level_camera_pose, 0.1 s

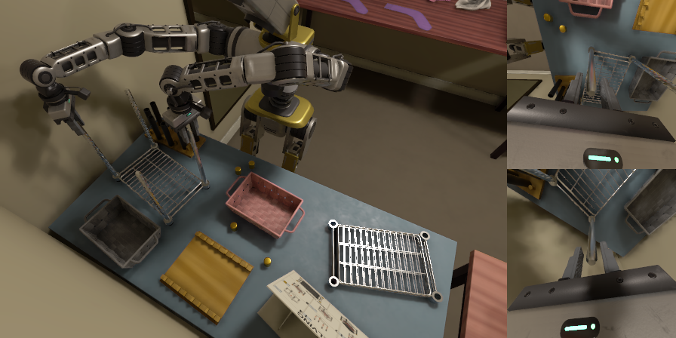R -585 671 637, 0 100 0, 30 0 -96, 32. L -213 671 594, 0 100 0, -65 0 -76, 32. Base. Camera 986, -2 82 57, 100 2 0
R354668409500600500530500404032 L447668399500600500435500424032 B500500500

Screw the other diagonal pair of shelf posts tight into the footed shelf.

R354668409500600500529500404012 L447668399500600500435500424012
